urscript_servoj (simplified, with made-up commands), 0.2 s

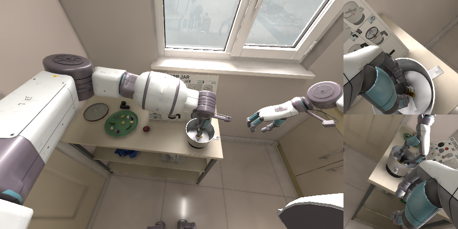R joints 43 94 -54 113 123 -50 -74, 443 -459 986, 1 0 -100, 27 96 0, 33, tips 22 31 153, 34 84 154, 9 85 154. L joints 94 12 -106 109 55 -73 83, 492 -189 926, -25 11 -96, -89 36 27, 23, tips 22 -36 152, 33 -79 154, 9 -80 153. Torso joints 548. Base. Camera 131 -5 1522, 63 -5 -78, -7 -100 0
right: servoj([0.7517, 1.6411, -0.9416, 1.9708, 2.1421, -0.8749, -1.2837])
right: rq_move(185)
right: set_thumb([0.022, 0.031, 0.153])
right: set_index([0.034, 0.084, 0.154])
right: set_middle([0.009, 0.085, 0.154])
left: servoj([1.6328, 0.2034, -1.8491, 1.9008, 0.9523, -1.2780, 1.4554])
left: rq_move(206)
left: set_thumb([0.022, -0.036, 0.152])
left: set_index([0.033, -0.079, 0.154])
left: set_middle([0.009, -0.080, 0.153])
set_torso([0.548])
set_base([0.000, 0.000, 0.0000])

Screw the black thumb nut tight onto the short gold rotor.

right: servoj([0.7515, 1.6396, -0.9413, 1.9695, 2.1406, -0.8764, -1.2825])
left: servoj([1.6701, 0.2324, -1.8863, 1.8865, 1.0300, -1.0549, 1.0156])
left: rq_move(238)
left: set_thumb([0.023, -0.050, 0.150])
left: set_index([0.032, -0.072, 0.153])
left: set_middle([0.009, -0.074, 0.152])
